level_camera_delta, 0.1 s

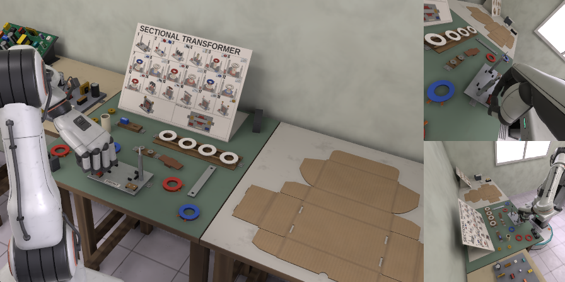R -280 868 1040, 0 100 0, 90 0 -43, 0, tips 24 56 154, 27 75 155, 9 62 105, -14 57 93, -30 55 84. Base. Camera 899, 3 58 81, 100 -5 0

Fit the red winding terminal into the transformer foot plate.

R499495500501500503500t501496500i499505500m500500498r500500499l500500499
